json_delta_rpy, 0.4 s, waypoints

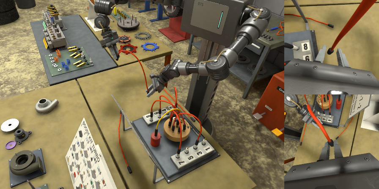R 610 -307 1195, 4 50 -86, 100 5 7, 15. L 523 -123 952, 44 -42 -79, -70 -71 -1, 35. Base. Camera 1336 498 1876, -57 -47 -68, -65 76 2

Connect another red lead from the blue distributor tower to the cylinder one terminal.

{"right": {"position": {"x": -0.9, "y": 2.7, "z": -0.2}, "rotation": {"roll": 0.1, "pitch": 0.0, "yaw": -0.2}, "grip": 0.00}, "left": {"position": {"x": -0.1, "y": 1.5, "z": 3.5}, "rotation": {"roll": -0.1, "pitch": -0.1, "yaw": 0.1}, "grip": 0.00}, "base": {"forward": 0.1, "left": 0.0, "turn_left": 0.0}}
